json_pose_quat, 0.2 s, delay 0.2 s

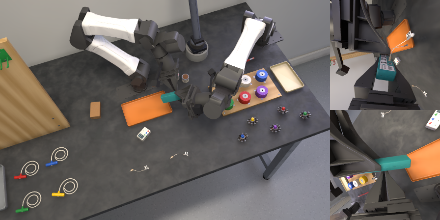R 230 -200 929, 43 21 -88, -33 -87 -37, 4. L 257 -198 939, -51 -74 -43, 45 20 -87, 29. Camera 802 -421 1863, -48 14 -87, 38 92 -6
{"right": {"position": [0.230, -0.200, 0.929], "rotation": [0.152, -0.946, 0.208, -0.195], "gripper": 0.004}, "left": {"position": [0.257, -0.198, 0.939], "rotation": [0.093, -0.354, -0.769, 0.525], "gripper": 0.029}}

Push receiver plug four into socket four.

{"right": {"position": [0.231, -0.201, 0.928], "rotation": [0.148, -0.947, 0.208, -0.195], "gripper": 0.000}, "left": {"position": [0.259, -0.197, 0.937], "rotation": [0.091, -0.352, -0.770, 0.524], "gripper": 0.019}}
